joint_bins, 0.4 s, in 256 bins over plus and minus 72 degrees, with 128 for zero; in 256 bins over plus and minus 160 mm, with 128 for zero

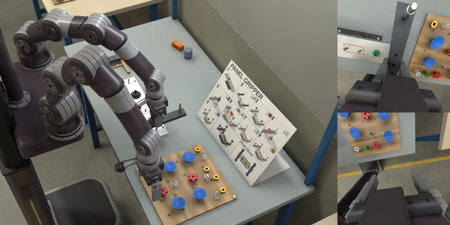R joints 60 17 20 107 0 36 -60, 239 -500 239, 0 0 -100, 0 -100 0, 94. L joints -46 54 15 68 0 42 46, 412 -170 125, 1 0 -100, 0 -100 0, 34. Torso joints 812. Base. Camera -42 -1218 1448, 29 60 -74, 90 -44 0

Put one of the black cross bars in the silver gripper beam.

128 128 128 128 128 128 128 255 128 129 129 128 128 126 128 1 128 128 128 128
